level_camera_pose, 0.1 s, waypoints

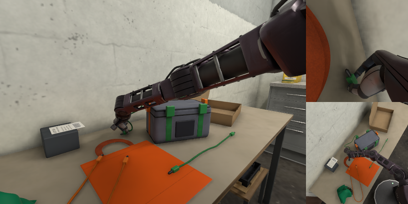R -129 301 677, 34 87 37, -75 1 67, 5, tips 13 25 104, 13 48 105, 6 37 58, -8 34 52, -17 33 46. Base. Camera 314, 0 22 97, 100 -1 0
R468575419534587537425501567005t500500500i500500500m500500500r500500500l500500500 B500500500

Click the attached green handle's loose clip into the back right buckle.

R468575419533587536426501567000t500504499i500496499r500501498l500500499
